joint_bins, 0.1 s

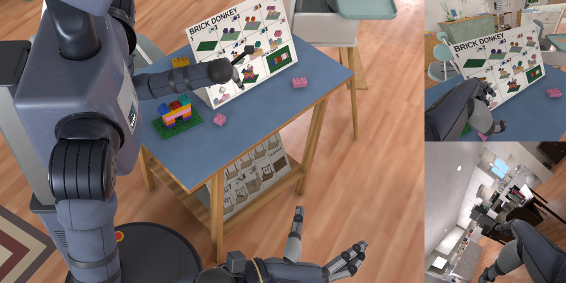R joints -4 24 31 131 65 -48 73, 495 -319 1213, 60 80 7, 80 -60 -5, 96, tips 15 -12 123, 21 106 124, 4 106 125, -13 107 122, -28 104 102. L joints -10 15 1 121 -31 -102 117, 388 416 888, 45 19 -87, 40 -92 0, 36, tips 15 -11 124, 15 -82 126, 6 -44 74, -10 -41 66, -21 -39 59. Torso joints 778. Base. Camera 288 -711 1936, 1 64 -77, 100 -3 -1

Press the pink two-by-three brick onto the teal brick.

128 128 128 128 128 128 128 255 128 128 128 128 128 128 128 128 128 128 128 128 128 128 128 129 132 130 116 128 150 138 97 128 128 128 128 128 128 128 128 128 128 128 128 128 128 128 128 128 128 128
